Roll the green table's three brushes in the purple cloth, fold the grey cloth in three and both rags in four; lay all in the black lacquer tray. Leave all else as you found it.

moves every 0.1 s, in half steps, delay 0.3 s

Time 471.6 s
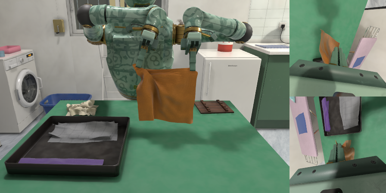C521 R491547458470583454491546588002e436502499 L542551454496586450493450414002e607521512

R497510462496498501500 L500508464496500499500
R496510468 L498508468
R497510474496500501500 L497508474
R499510480496500501500 L497508480
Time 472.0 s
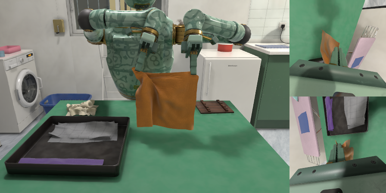C521 R490549450470582452491548587002e438506498 L542552446496586449494449414002e604523509

R500512488 L500510488498500500500
R502514498 L502514498
R503518506 L503518506
R502522512 L504522511
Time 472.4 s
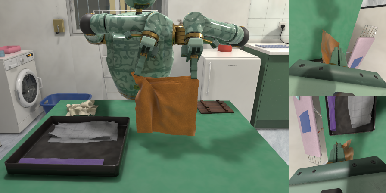C521 R490551444470581450490550586002e439511497 L541555440496585448494448415002e602525507

R503524516 L505522515
R505520517 L507520517
R505516519e500512498 L508518521
R508516523502500498500 L508516523
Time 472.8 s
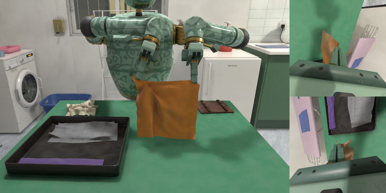C521 R491556444470581449490550586002e439513496 L542559440496585447494447415002e603527508

R508516525 L508516525502500500500
R509514527502502498500 L511516527504500499500
R509514527504502497500 L511514529504500499500
R507518529504500497500 L509516529
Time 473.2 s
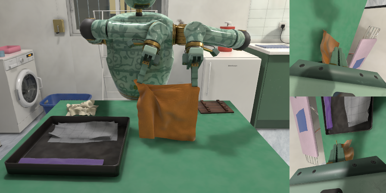C521 R492560448471581449490550586002e439515496 L543563444496585447494447415002e606529511

R508520531504500497500 L507518529504500499500
R506520532504502497500 L508522531
R506522532504502497500 L508524531504500499500
R506526533504500497500 L508526533504500499500
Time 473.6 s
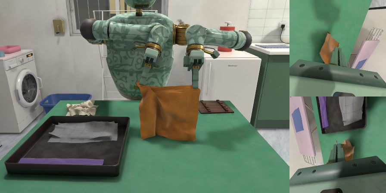C521 R494564454472583451492549587002e439515496 L545567450496586449494449414002e609530514

R506530535504500497500 L508530535504500499500
R507532537503502495500 L509532537504500499500
R507534537505502495500 L507534537504500499500
R507536537506500497500 L507536537506500499500
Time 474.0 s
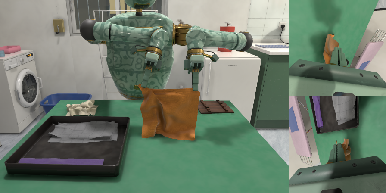C521 R496569461474584453493547588002e439516496 L547572457496587451493451413002e612531518

R507538539506500497500 L507536539506500499500
R505538542504502497500 L509536539504500499500
R505538542504502497500e504524499 L507538541504500499500
R507538539505500495500 L507540541506500499500
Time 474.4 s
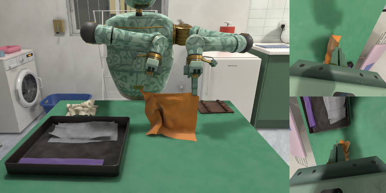C521 R498577469476586456496545589002e439519496 L548580465496589454493454411002e615534522

R505540540505500495500 L507540539506500499500
R505538540506502497500 L507538537506500499500
R505538540506502497500 L505538538
R505538538505500495500 L507536537504500499500
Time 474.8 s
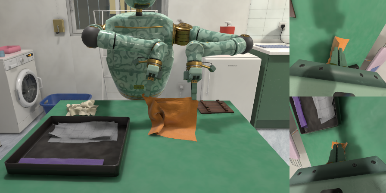C521 R499585478478588459498542591002e440524495 L550588474497590458493457410002e617536527

R504538536505500495500 L506534535506500499500
R504534532506502497500 L504534534506500499500
R504532532506502497500 L504532532506500499500
R501530530505500495500 L503530530
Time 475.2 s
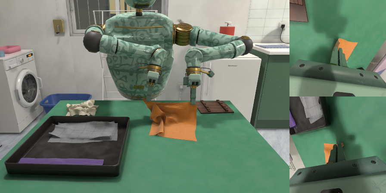C521 R501594486481591462499539592002e441528496 L552597482497592461493461408002e619538531

R501530528505500495500 L503528528504500499500
R500528524503500495500 L503524526506500501500
R500528524506500497500 L502524524506500501500
R500526522506502497500e496530503 L502524522506500499500
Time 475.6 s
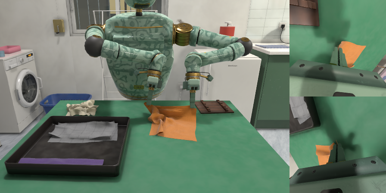C521 R501602493484592466501535594002e442533496 L552604489498593464493464407002e620540534

R500526522505502495500 L502522522506500499500
R501524520505500495500 L501520520
R501520520506500497500 L501518520504500499500e500500500
R501516516504500497500 L501514516504500499500
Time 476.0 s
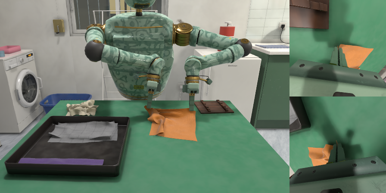C521 R502608498486594469503532595002e442539496 L553610494497595468493468405002e620542535

R500514510502500498500 L500510510504500499500
R499508506 L501508506
L501502504
hold
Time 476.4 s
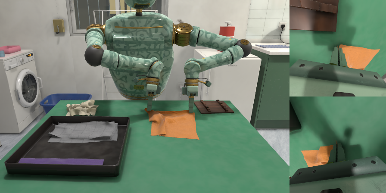C521 R502613502489595472504528596002e441543497 L553614498498596471493471405002e620542535

hold
R498500502502500500510
R498500502504500499515
R496498503504500499500
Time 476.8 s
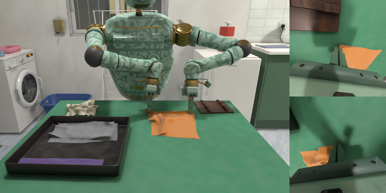C521 R502614503490596472505528596002e441544497 L553615499498596472493472404002e620543535

R496496503504500499509
R498496502504500497500
R498494500504500497503
R496486499503500495500
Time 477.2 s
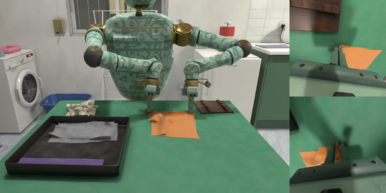C521 R502614503490596474505526596017e440544497 L553615499498596472493472404002e620543535

R494474499505500495503
R491462497505500493500
R493456495505500493503
R493460493507502493500
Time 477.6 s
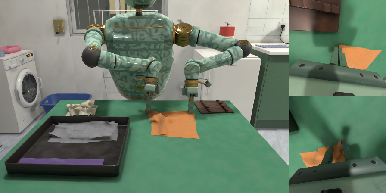C521 R501612503493597477505524597029e437544497 L553615499498596472493472404002e620543535

R496470490507502495507
R499482484508500497500
R503492473506500499507
R507496460506500501500
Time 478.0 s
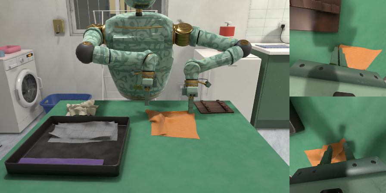C521 R500603502498598481507519598035e431539495 L553615499498596472493472404002e620542536

R513496447506500501507
R516498438506498499500e507516503
R515498432506498499507e511518504
R515498432506500499500
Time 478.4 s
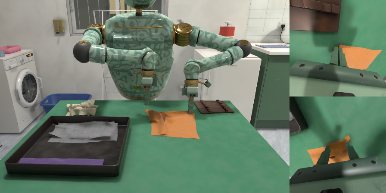C521 R500601496499599486507514599049e429539495 L553615499498596472493472404002e620543535

R517498434506500499507
R514498441504498499500
R511500447504498499500
R508508456504498499500
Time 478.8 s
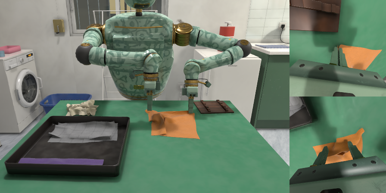C521 R503600481499600492506508599063e432541496 L553615499498596472493472404002e620542535

R505518460504498499500
R506528466504498499500
R505536469
R502540477502498498500
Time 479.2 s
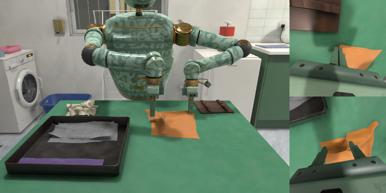C521 R506601469499600497505503600070e438543497 L553615499498596472493472404002e620542535

R502536486
R501532494500500500500
R500524500
R500520502
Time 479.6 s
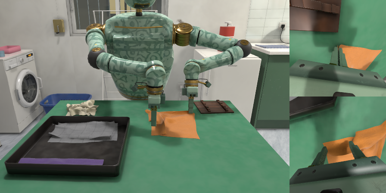C521 R507608462500600500504500600070e444547499 L553615499498596472493472404002e620542535

R500518500
R500514500
R500508500
R498506500
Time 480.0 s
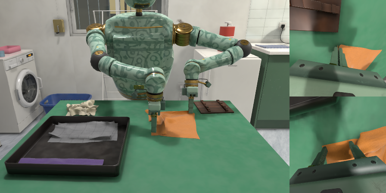C521 R507615462500600500504500600070e446550500 L553615499498596472493472404002e620542535

R496506501
R490506502
R484506501
R478506502
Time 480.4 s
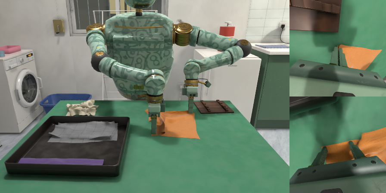C521 R507616461500600500504500600070e446551501 L553615499498596472493472404002e620542535

R474506503
R474506501
R472506501
R470506501
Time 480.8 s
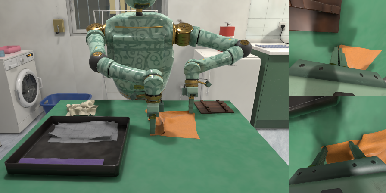C521 R505616462501600499503501600070e443552500 L553615499498596472493472404002e620542536

R470506501
R471506499
R473506499
R474506501
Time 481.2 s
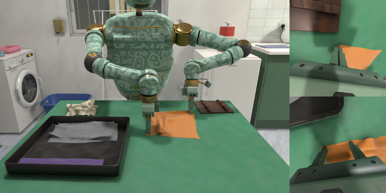C521 R500616462501600499503501600070e438552499 L553615499498596472493472404002e620542536

R476506500
R480506501
R484506501
R488506500
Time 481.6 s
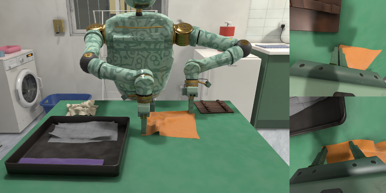C521 R496616462501600499503501600070e433552499 L553615499498596472493472404002e620542536

hold
hold
hold
R488506500
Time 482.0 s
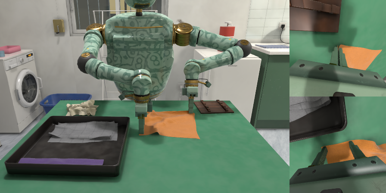C521 R494616462501600499503501600070e431552499 L553615499498596472493472404002e620542535

R482504499
R482504499
R486502500
R490492502
R494478501
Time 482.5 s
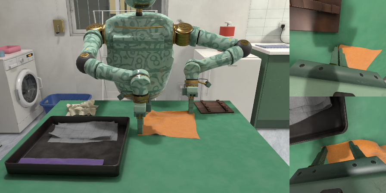C521 R492616462501600499503501600070e430552499 L553615499498596472493472404002e620542535

R501464504
R503460508500500500492
R504464513
R504470524500502500485
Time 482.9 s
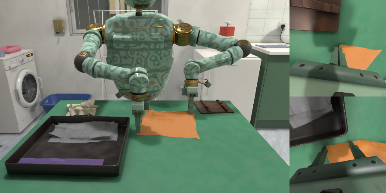C521 R491613462500600500504500600070e428551498 L553615499498596472493472404002e620542535

R505474538498502500500
R507476550498502500492
R508476557498504500500
R507480562498504500493
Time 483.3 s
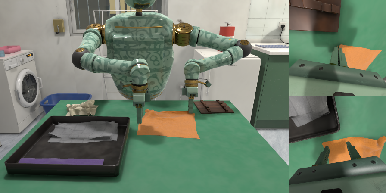C521 R492605466500600499505501600055e426547497 L553615499498596472493472404002e620542535

R506486560
R507490554500502502500
R507496550
R506500548500500500500
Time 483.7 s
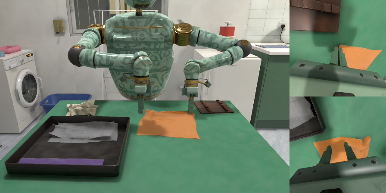C521 R493601479500600496507504600040e423543496 L553615499498596472493472404002e620542536

R506504546
R506506544
R506508544
R505508542
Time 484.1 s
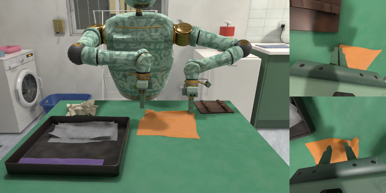C521 R495600489500600496508504600040e423541496 L553615499498596472493472404002e620542535

R505508538
R504508534
R503506528
R501504520
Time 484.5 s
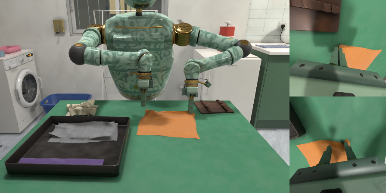C521 R496602498500600496507504600040e424541496 L553615499498596472493472404002e620542535

R502502510
hold
hold
hold
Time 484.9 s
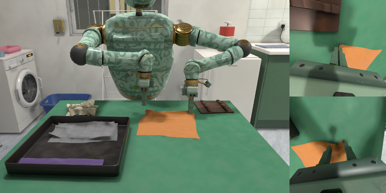C521 R497604504500600496508504600040e425542496 L553615499498596472493472404002e620542535

R509506505
R517514507502500500503
R524520508504500499500
R524522508504500499500
R522524508
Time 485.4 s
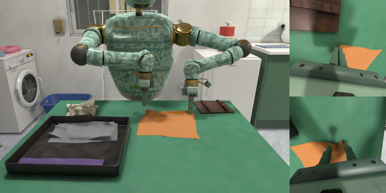C521 R498604504500600497507503600040e426542496 L553615499498596472493472404002e620542535

R516522507502500500500
R509522505
R502520500e501524506
R500520500
